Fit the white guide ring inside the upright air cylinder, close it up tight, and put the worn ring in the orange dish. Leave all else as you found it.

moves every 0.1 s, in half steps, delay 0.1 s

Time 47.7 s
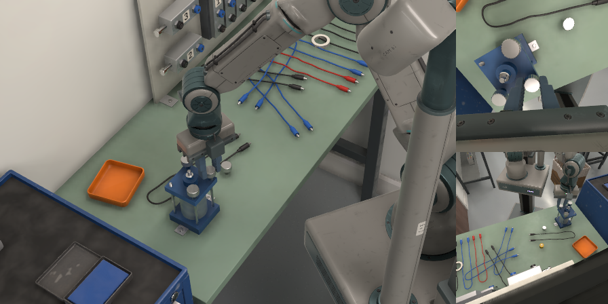C547 R475797516500600500569500572023e545685516

R502498499498372501500
R502498499498372501500e512520549
R502498499497372499500
R502498499497372499500
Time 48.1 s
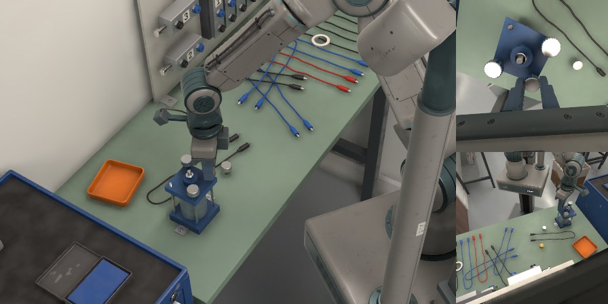C547 R475797515500600500487500599023e547688525

R502498499498372501500
R503498501498372501500e512530554
R503498501498372501500
R503498501497372499500
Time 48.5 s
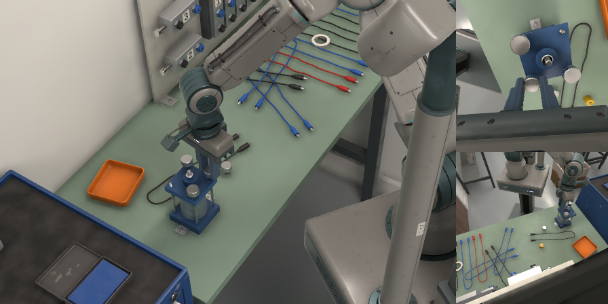C547 R475797515500600500414500552023e549694534

R503498501497372499500
R503498501500372500500e506544555
R503498501500372500500
R501498502498372501500
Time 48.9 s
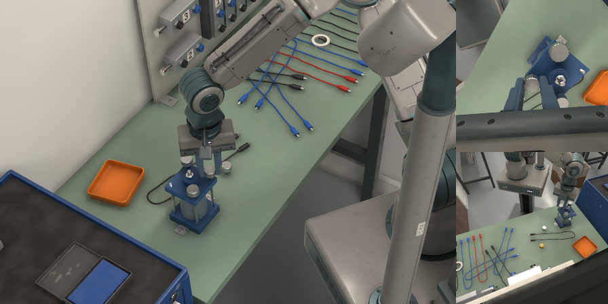C547 R475797515500600501406500465023e550702545

R500498500498372501500
R500498500498380501500e504548540
R500498500500422500500
R500498500500468500500
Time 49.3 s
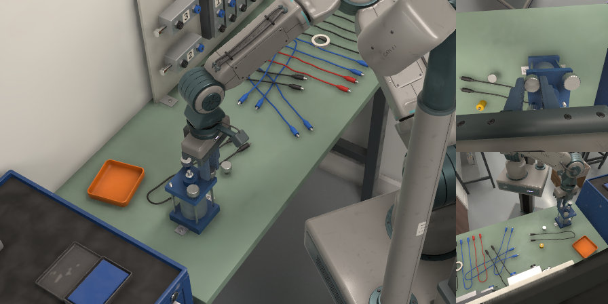C547 R475797515500600500457500410023e550711552

R500498500500494500500
hold
hold
R501498502500550500511
R501498502500600500500
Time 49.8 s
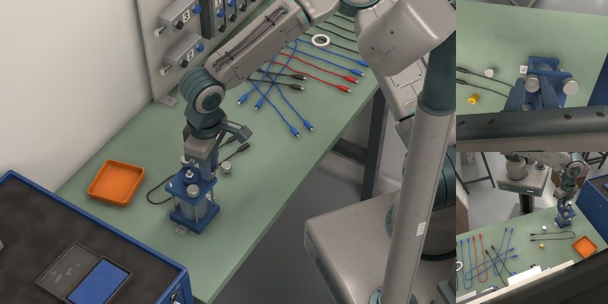C547 R475797515500600500458500409026e550710552

R502498499500626500500e499454461
R501500497500628500500
R500500500500628500500
R500498500502628499500
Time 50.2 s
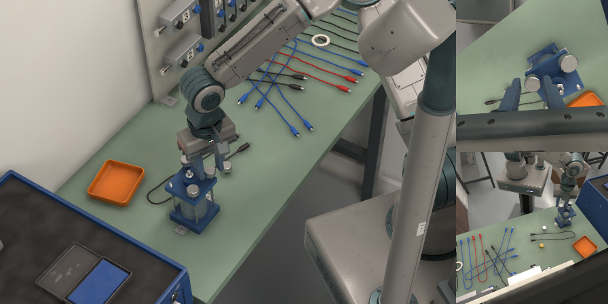C547 R475797516500600500404500473034e550700543

R499498498499628498500e492462451
R500500500500628500500
R501500502500628500500
R502500499502628499500e490470451
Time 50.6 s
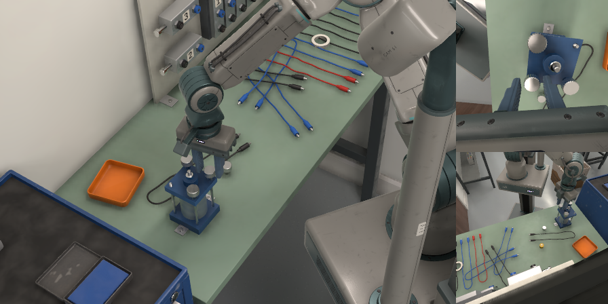C547 R475797516500600500413500549034e549694535

R500500500501628497500
R500500500500628500500
R500498500500628500500
R502498499502628499500
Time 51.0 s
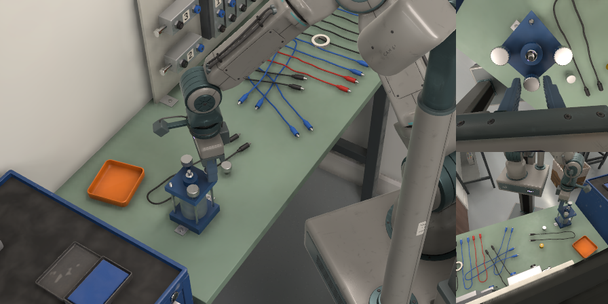C547 R475797515500600500495500600034e546687522

R500500500500628500500
R500500500500628500500e492488464
R502500499500628500500
R500500500502628499500
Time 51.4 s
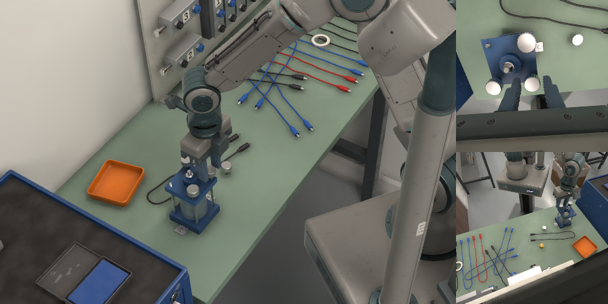C547 R475797515500600500575500566034e545684514

R500500500502628499500
R500498500500628500500
R501500502500628500500
R500500500500628500500e492496475
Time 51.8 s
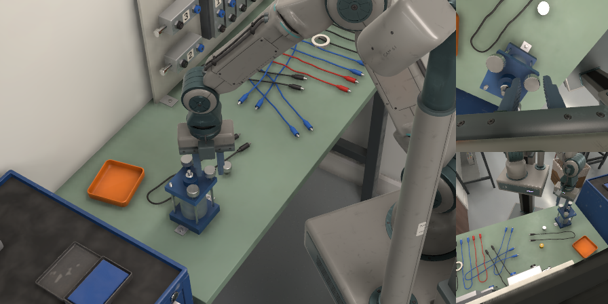C547 R475797516500600500598500482034e543683506

R499500498502628499500
R502500499502628499500
R500500500500628500500
R500500500500620500500
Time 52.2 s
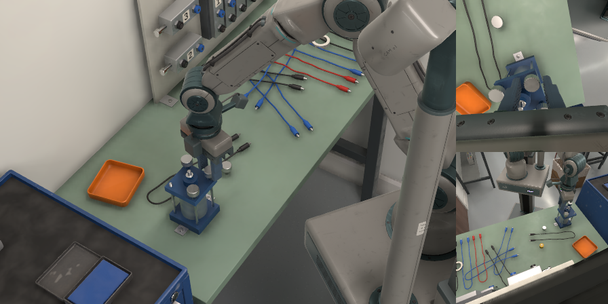C547 R475797515500600500557500418034e541682502

R501500502500578500500
hold
hold
hold
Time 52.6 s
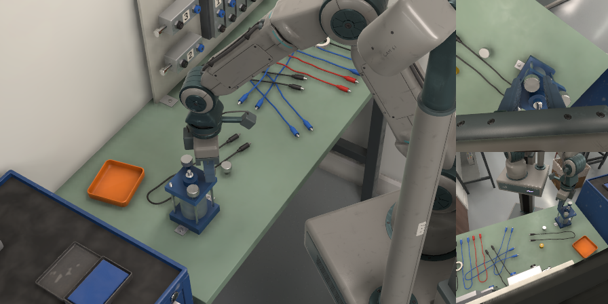C547 R475797516500600500504500400034e540682499

hold
R500498500500450500466
R500498500500402500500
R500500500500374500500
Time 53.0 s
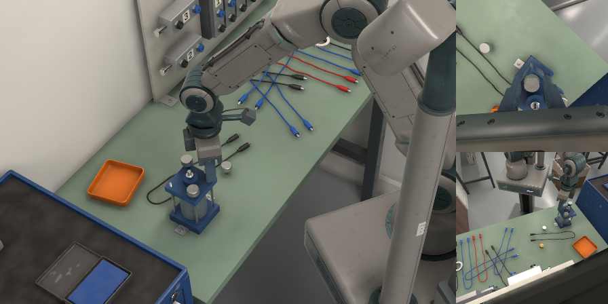C547 R475797516500600500535500406023e541682500

R500500500500372500500e510504535
R500500500498372501500
R500500500498372501500
R502500499498372501500
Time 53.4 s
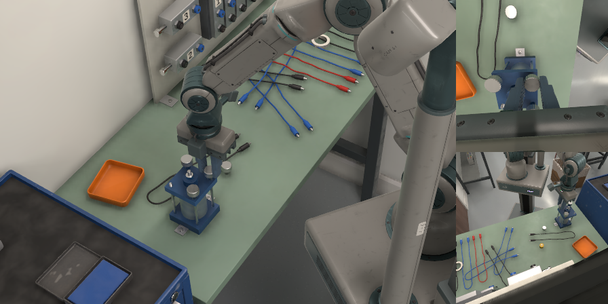C547 R475797516500600500595500469023e543683507

R502500499500372500500
R502500499500372500500
R502500499498370501500
R502500499497370499500e512512543
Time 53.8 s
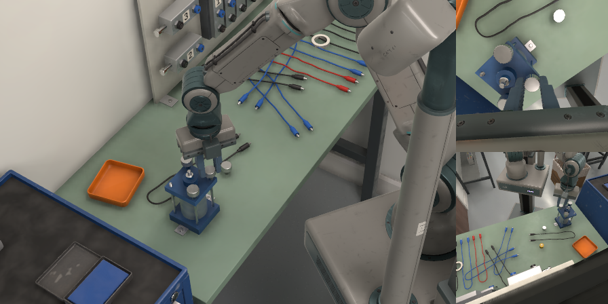C547 R475797516500600501583500555023e544684513

R502500499497372499500
R502500499498372501500
R502500499498372501500
R502500499498372501500e511522550
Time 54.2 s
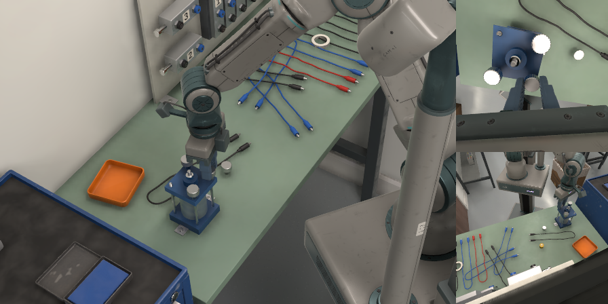C547 R475797515500600501509499600023e546687521

R502500499497372499500
R503500501497372499500
R503498501497372499500
R503498501497372499500e509536556
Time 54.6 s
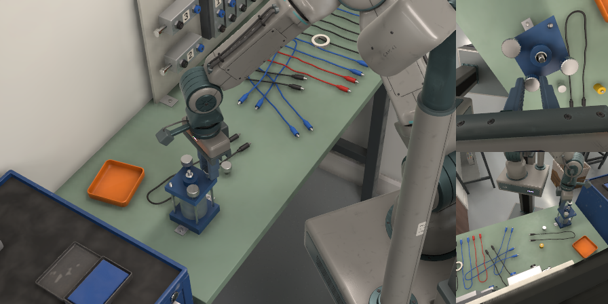C547 R475797515500600500428500569023e548692531

R503498501500372500500
R503498501500372500500
R503498501500372500500e506544555
R503498501497372499500
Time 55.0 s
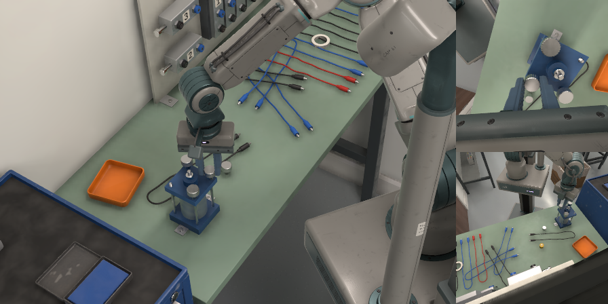C547 R475797515500600501401500487023e550700542

R501498502497372499500
R500498500500372500500
R500498500500380500500e503546539
R500498500498422501500
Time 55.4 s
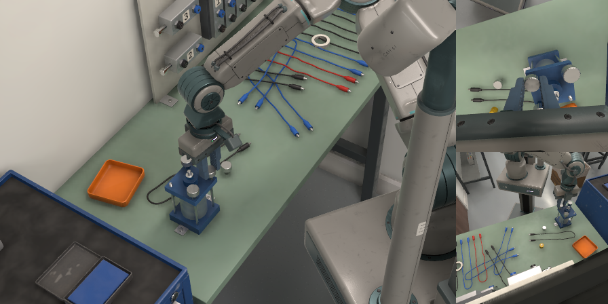C547 R475797515500600500447501415023e550709551

R500498500498468501500
hold
hold
R501498502500550500511
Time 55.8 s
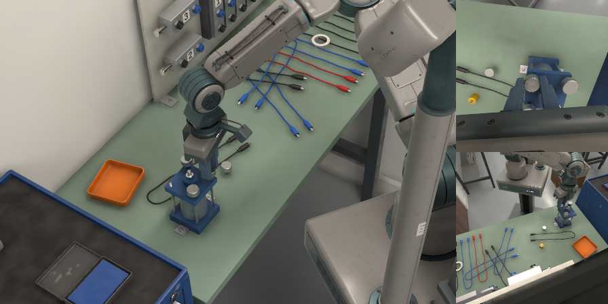C547 R475797515500600500460500408023e550711553

R500498500500600500500
R500498500500628500500e501452460
R501500497500628500500
R502502499500628500500
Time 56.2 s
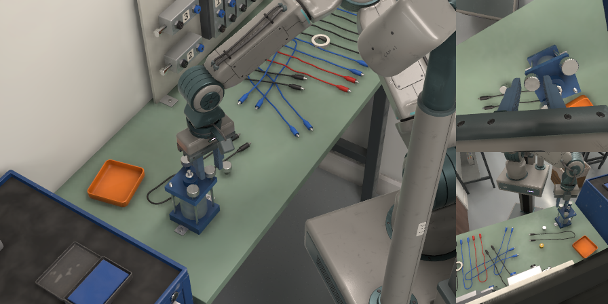C547 R475797516500600500407500463034e550703545

R502500499502628499500e495456452
R500498500502628499500
R501500502500628500500
R500500500500628500500
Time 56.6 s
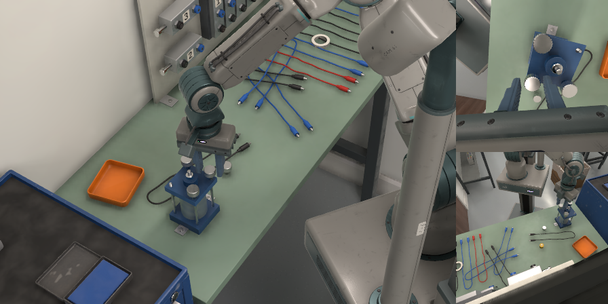C547 R475797516500600500413500549034e549694535

R502500499500628500500
R500498500502628499500e491474453
R500500500502628499500
R500500500500628500500
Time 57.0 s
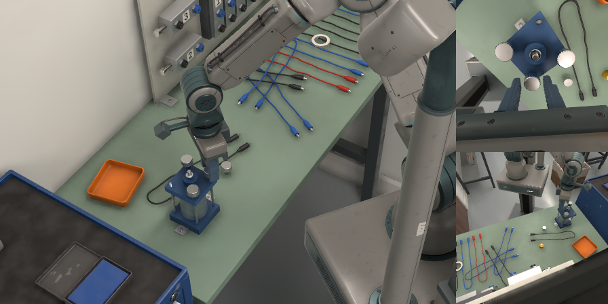C547 R476797516500600500484500599034e547688525

R500500500500628500500
R500498500500628500500
R500498500502628499500
R500500500502628499500
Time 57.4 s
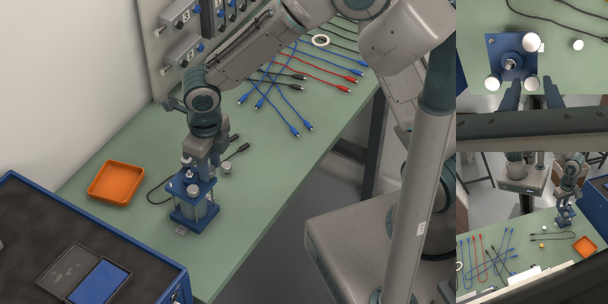C547 R475797516500600500567500574034e545685515

R500500500500628500500e492492469
R500500500500628500500
R501500502500628500500
R500500500502628499500
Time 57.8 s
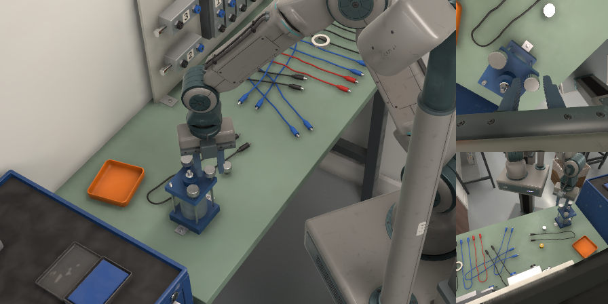C547 R475797516500600500600500493034e543683508

R502500499502628499500
R500498500502628499500
R502500499500628500500e495496476
R500500500500628500500
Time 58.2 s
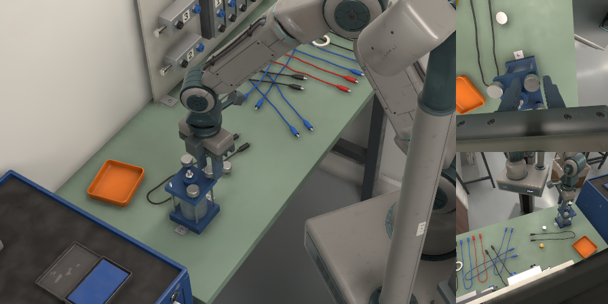C547 R475797515500600500557500418034e542682502

R501500502502620499500
R500498500502578499500
hold
hold
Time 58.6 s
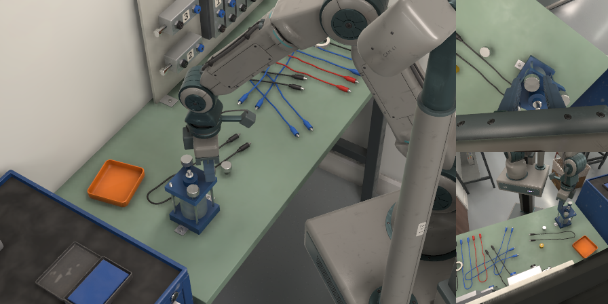C547 R475797515500600500504500400034e541682499

hold
R500500500500500500500
R500500500500474500466
R500500500500426500500
R500500500498388501500
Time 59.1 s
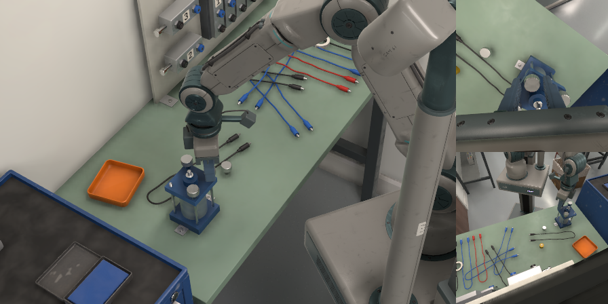C547 R475797515500600500516500401024e541682500

R500500500498374501500
R500500500498372501500e510504535
R500500500498370501500
R500500500498370501500
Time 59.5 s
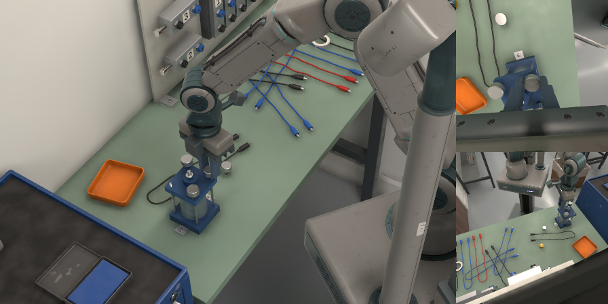C547 R475797516500600500586500448023e543682506

R502500499500372500500
R502500499500372500500
R502500499498372501500e510510540
R502500499497372499500
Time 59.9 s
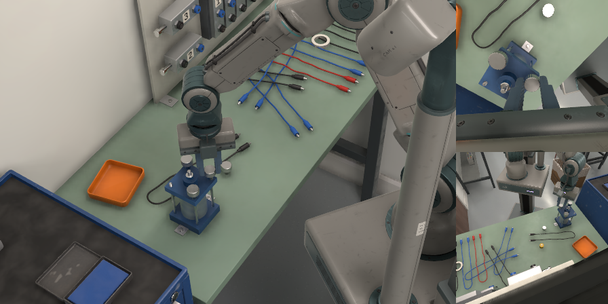C547 R475797516500600501594500535023e545684512

R502500499497372499500
R502500499500372500500
R502500499500372500500e511518546
R502500499500372500500
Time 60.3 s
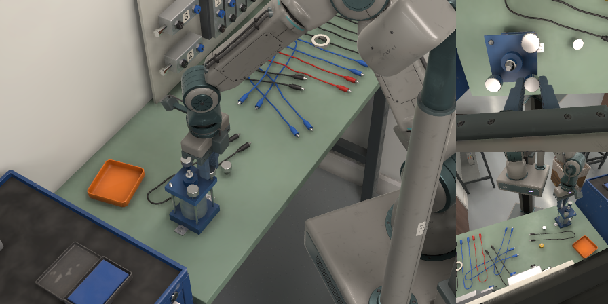C547 R475797516500600500531500595023e546687521

R502500499500372500500
R502500499500372500500
R503500501499372498500
R503500501499372498500e509534556
